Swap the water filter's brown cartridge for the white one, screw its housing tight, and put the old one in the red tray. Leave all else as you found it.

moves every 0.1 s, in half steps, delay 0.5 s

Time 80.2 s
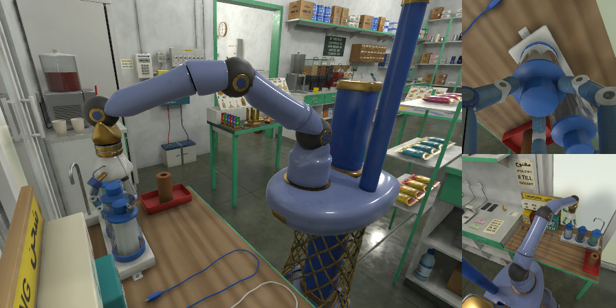C521 R424589386499600500404499530053t500465646i530517647m470517647e501507405

R500500500500394500500
R502500500500394500500
R500500500500392500500
R500500500500392500500
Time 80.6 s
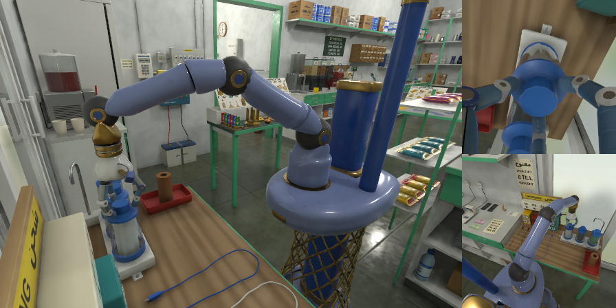C521 R424589386500600500413500450053t500465646i530517647m470517647e500507409

R500500500500394498500
R500500500498394498500
R500500500498392500500
R500498500498392500500
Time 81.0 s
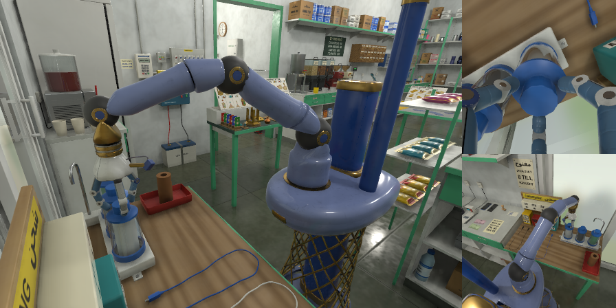C521 R424589386500600500476500403053t500465646i530517647m470517647e498507413

R500498500500392500500
R500500500500394500500
R502500500498396500500
R502500500498406500500
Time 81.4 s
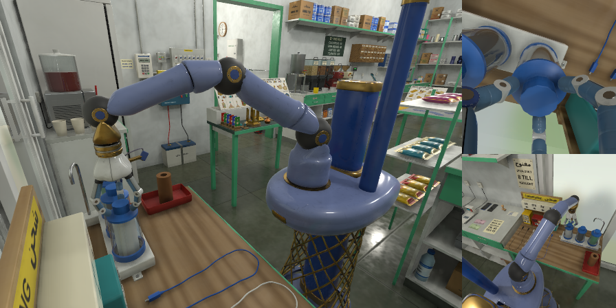C521 R424589386501600500554500416053t500465646i530517647m470517647e497508417

R500500500498424500500t500502500i497499500m503498500
R500498500500450500500t500508500i493496500m508495500
R500498500500472502500t500512500i490494500m511494500
R500500500500494502500t500512500i490494500m511494500
